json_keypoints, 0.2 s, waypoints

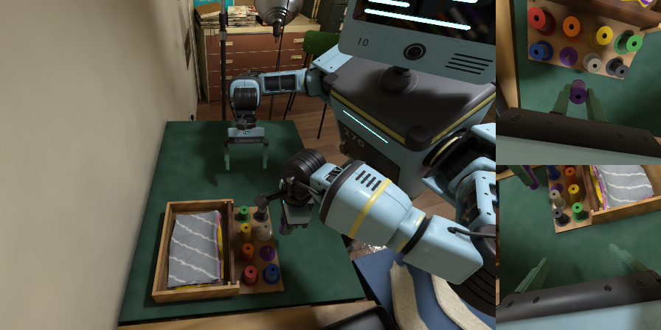R 491 -128 101, 20 53 -83, 93 -36 0, 110. L 493 110 99, 0 0 -100, -37 -93 0, 29. Base. Camera 760 344 643, -36 -61 -70, -89 45 6
{"right": {"points": [467.0, -190.8, 200.2, 430.3, -104.3, 101.3, 551.5, -151.2, 100.7]}, "left": {"points": [492.8, 110.0, 219.1, 483.5, 87.2, 99.2, 501.5, 132.4, 99.1]}, "base": [0.0, 0.0, 0.000]}

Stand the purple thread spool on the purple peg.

{"right": {"points": [466.7, -191.2, 199.9, 430.0, -104.7, 100.9, 551.2, -151.6, 100.4]}, "left": {"points": [540.9, 124.7, 209.1, 537.6, 115.4, 89.1, 545.0, 133.9, 89.1]}, "base": [-0.1, -0.2, 0.000]}
